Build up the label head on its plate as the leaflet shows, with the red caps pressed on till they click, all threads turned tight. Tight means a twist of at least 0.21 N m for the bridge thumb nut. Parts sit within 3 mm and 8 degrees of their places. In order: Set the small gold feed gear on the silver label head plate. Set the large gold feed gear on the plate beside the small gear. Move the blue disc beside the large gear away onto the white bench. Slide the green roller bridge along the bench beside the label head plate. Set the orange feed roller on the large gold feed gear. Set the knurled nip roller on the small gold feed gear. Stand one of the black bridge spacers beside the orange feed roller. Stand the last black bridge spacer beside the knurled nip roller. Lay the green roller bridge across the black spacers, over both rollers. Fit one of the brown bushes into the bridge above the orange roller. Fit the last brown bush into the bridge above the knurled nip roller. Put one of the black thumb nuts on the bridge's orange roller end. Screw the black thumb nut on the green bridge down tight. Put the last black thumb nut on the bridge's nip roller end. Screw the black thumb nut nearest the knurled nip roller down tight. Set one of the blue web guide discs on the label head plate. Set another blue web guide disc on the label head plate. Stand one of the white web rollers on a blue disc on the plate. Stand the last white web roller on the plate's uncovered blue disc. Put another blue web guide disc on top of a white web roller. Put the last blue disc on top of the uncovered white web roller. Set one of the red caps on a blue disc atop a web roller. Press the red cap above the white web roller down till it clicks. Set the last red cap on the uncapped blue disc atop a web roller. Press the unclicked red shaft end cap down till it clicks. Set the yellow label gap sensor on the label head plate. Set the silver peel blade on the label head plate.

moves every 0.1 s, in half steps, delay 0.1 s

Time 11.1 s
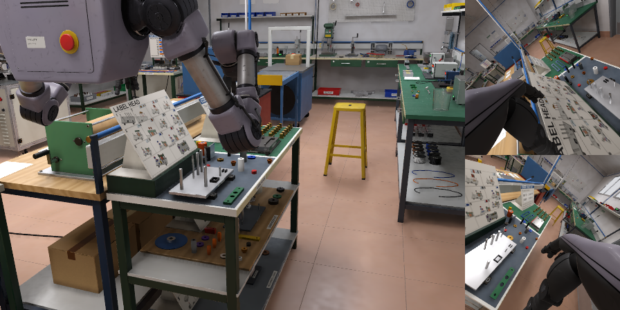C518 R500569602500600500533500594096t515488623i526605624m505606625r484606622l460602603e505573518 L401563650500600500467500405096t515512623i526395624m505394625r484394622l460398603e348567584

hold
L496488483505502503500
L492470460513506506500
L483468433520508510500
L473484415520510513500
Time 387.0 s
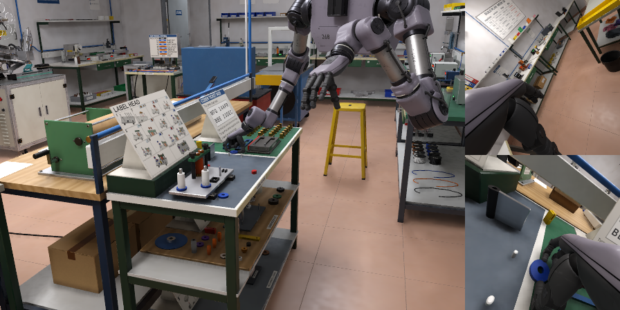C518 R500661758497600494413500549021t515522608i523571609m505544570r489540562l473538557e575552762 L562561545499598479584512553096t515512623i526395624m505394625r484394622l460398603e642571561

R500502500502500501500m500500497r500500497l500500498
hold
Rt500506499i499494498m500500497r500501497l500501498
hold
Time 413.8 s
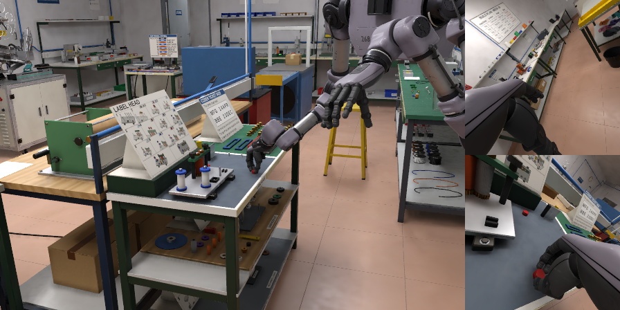C518 R521655681497600504449496586015t515533624i522562625m505562625r489540564l473538557e605573681 L566561492497598479590512541096t515512623i526395624m505394625r484394622l460398603e649571498

Rl500500498
Rr500500497l500500498
Rr500501497l500501498
R500498500
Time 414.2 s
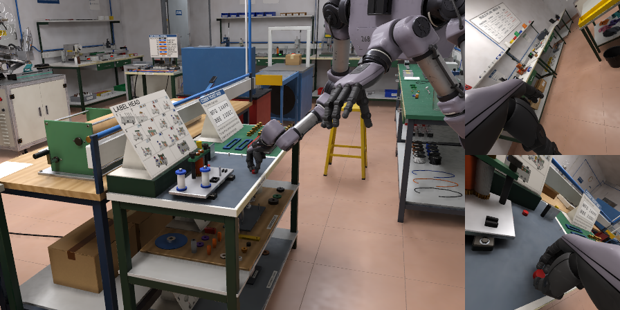C518 R521655681497600504449496586014t515533624i522562625m505562625r489540560l473538555e605573681 L566561492497598479590512541096t515512623i526395624m505394625r484394622l460398603e649571498

R500484500r500501498l500501498
R497464498
R484442488r500501498l500501498
R470430477500498500500
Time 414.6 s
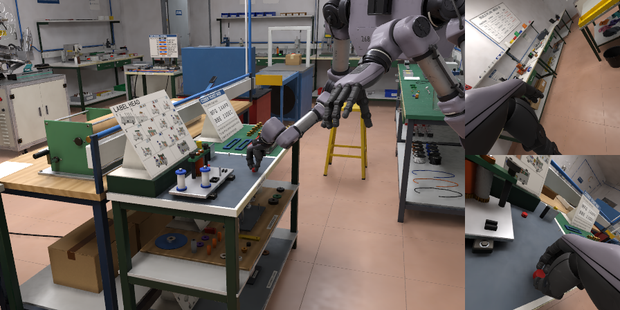C518 R520652681497600504449496586014t515533624i522562625m505562625r488541558l473539552e606572683 L566561492497598479590512541096t515512623i526395624m505394625r484394622l460398603e649571498

R454430460500496500500
R440438449501496498500
R432448439501496498500
R427456436500494500500
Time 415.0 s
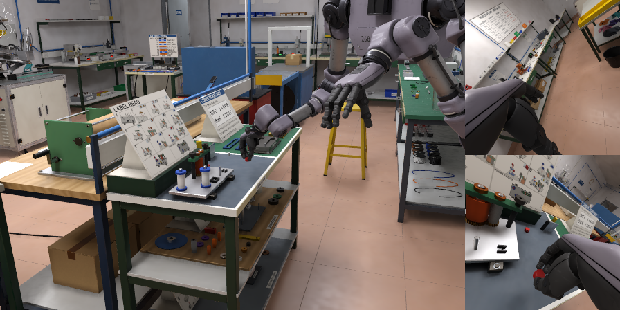C518 R513639675497600504447495585014t515533624i522562625m505562625r488542556l472540551e600573683 L566561492497598479590512541096t515512623i526395624m505394625r484394622l460398603e649571498

R429464437500494500500
R425468435500494500500
R422472433502494501500
R422474433502494501500
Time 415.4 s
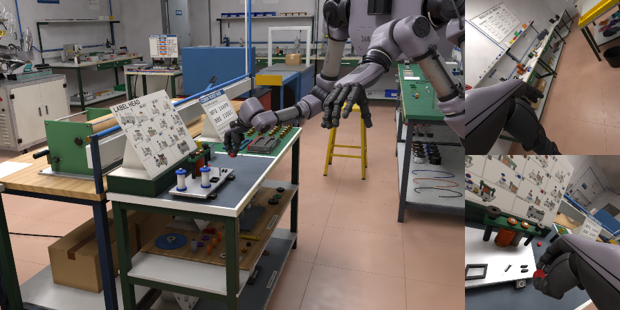C518 R496630660498600504443496582014t515533624i522562625m505562625r488542556l472540551e588579669 L566561492497598479590512541096t515512623i526395624m505394625r484394622l460398603e649571498

R424478434500494500500
R422480433500494500500
R422482433500494500500
R423484431499494502500
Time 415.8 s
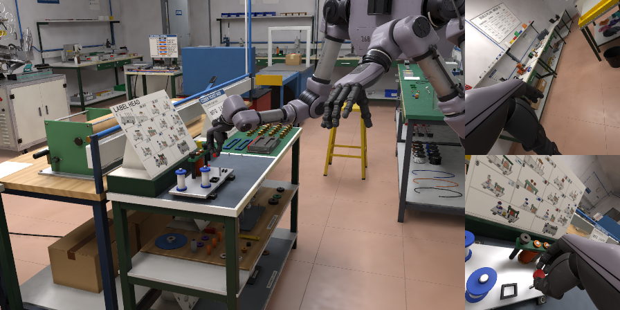C518 R480625646498600504440495580014t515533624i522562625m505562625r488542556l472540551e573581652 L566561492497598479590512541096t515512623i526395624m505394625r484394622l460398603e649571498

R424488434499494502500
R425490435500494500500
R434492443
R445496452499496502500
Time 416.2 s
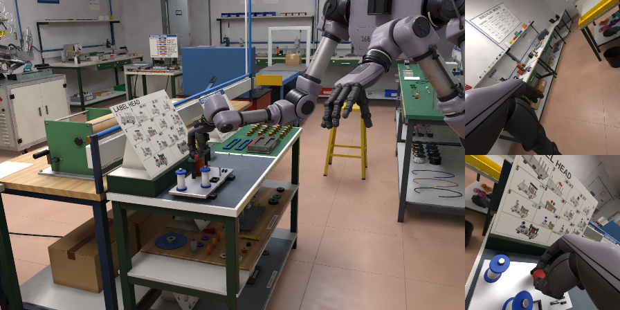C518 R464622632498600504437495577014t515533624i522562625m505562625r488542556l472540551e559577637 L566561492497598479590512541096t515512623i526395624m505394625r484394622l460398603e649571498

R462502467499496502500
R478504479
R487502490
R493502496
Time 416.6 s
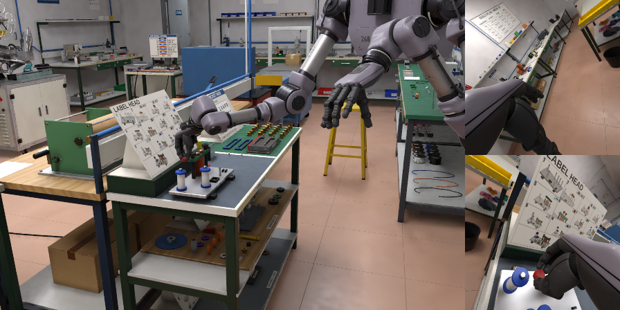C518 R455622624497600504435495576014t515533624i522562625m505562625r488542556l472540551e551572628 L566561492497598479590512541096t515512623i526395624m505394625r484394622l460398603e649571498

hold
hold
hold
R494508494
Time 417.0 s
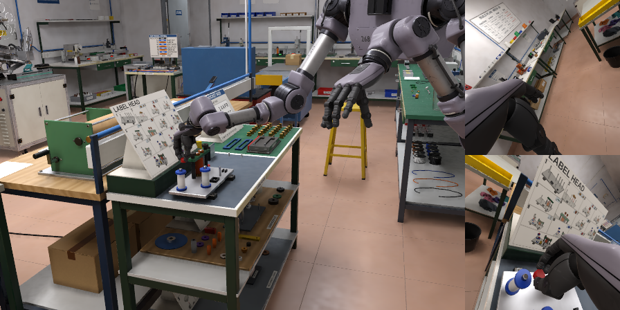C518 R454622624497600504435495576014t515533624i522562625m505562625r488542556l472540551e550571628 L566561492497598479590512541096t515512623i526395624m505394625r484394622l460398603e649571498

R487516487499500502500
R485516486
R489516488497500501500
R494512494
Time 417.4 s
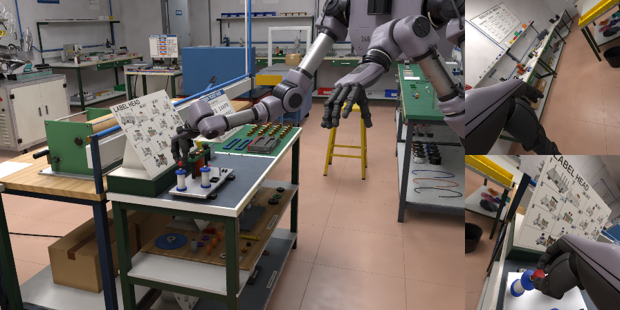C518 R451625622496600503435495576014t515533624i522562625m505562625r488542556l472540551e548569626 L566561492497598479590512541096t515512623i526395624m505394625r484394622l460398603e649571498

R497510498
R500510500
R500510500
R500510500
